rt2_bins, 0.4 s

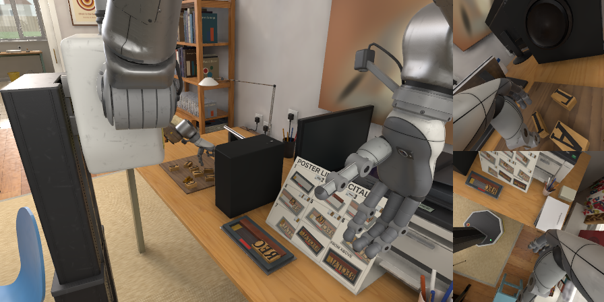R 278 -502 527, -79 1 -61, 61 0 -79, 104, tips 9 -10 133, 25 112 135, 7 113 135, -11 113 131. L 460 611 60, 6 -2 -100, -90 43 -6, 59, tips 12 -13 134, 25 -88 135, 7 -88 135, -11 -43 71. Base. Camera 30 -735 750, 34 85 -40, 93 -37 0

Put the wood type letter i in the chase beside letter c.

0 128 128 128 128 128 128 0 128 128 128 128 128 128 128 128 128 128 128 128 125 126 111 128 128 130 110 128 128 128 128 128 128 128 128 128 128 128 128 128 128 128
